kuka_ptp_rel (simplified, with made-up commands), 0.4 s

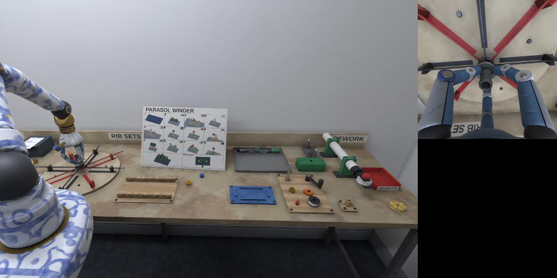R joints -42 51 -32 96 36 45 -62, 524 171 77, -1 1 -100, 56 83 0, 25, tips 0 -22 145, 17 9 145, -18 10 145. Torso joints 591. Base. Camera -345 -481 681, 87 4 -49, 4 -100 -1

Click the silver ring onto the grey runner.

PTP_REL {A1 0.95, A2 2.03, A3 1.39, A4 -0.54, A5 0.81, A6 -1.70, A7 -0.49}
GRIP(10.5)
